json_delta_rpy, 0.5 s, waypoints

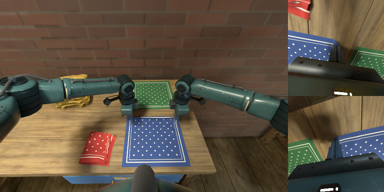R 522 -162 853, 3 -1 -100, -100 -1 -3, 2. L 523 72 852, 4 -1 -100, 100 1 4, 2. Base. Head 0 42. Camera 113 0 1361, 74 0 -67, 0 -100 0

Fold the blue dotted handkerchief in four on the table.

{"right": {"position": {"x": -29.9, "y": 0.1, "z": 31.5}, "rotation": {"roll": 0.0, "pitch": -3.9, "yaw": 0.1}, "grip": 0.00}, "left": {"position": {"x": -30.6, "y": 0.2, "z": 32.7}, "rotation": {"roll": -0.1, "pitch": -3.6, "yaw": 0.1}, "grip": 0.00}, "base": {"forward": 0.1, "left": 0.3, "turn_left": 0.0}, "head": {"pan": 0.0, "tilt": 0.2}}
